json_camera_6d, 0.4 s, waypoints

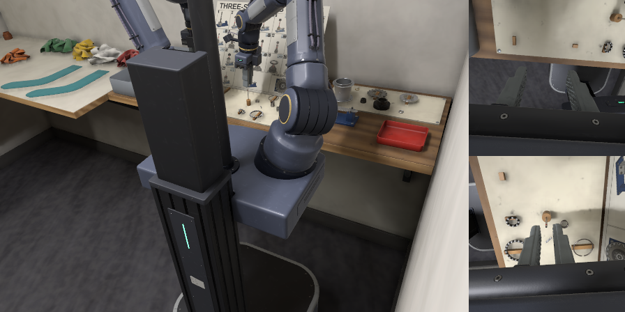R 48 -268 1324, 0 78 63, 51 -54 67, 15. L -114 -325 1297, 10 81 58, 85 23 -46, 50. Base. Camera 1501, -9 -81 -58
{"right": {"position": [0.048, -0.268, 1.324], "rotation": [-0.862, -0.318, 0.394, 0.506, -0.544, 0.669], "gripper": 0.015}, "left": {"position": [-0.114, -0.325, 1.297], "rotation": [0.511, -0.543, 0.666, 0.854, 0.234, -0.465], "gripper": 0.050}, "base": [0.000, 0.000, 0.000]}

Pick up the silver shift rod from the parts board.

{"right": {"position": [0.050, -0.236, 1.348], "rotation": [-0.862, -0.318, 0.395, 0.506, -0.544, 0.669], "gripper": 0.015}, "left": {"position": [-0.114, -0.325, 1.297], "rotation": [0.511, -0.543, 0.666, 0.854, 0.233, -0.465], "gripper": 0.050}, "base": [0.000, 0.000, 0.000]}
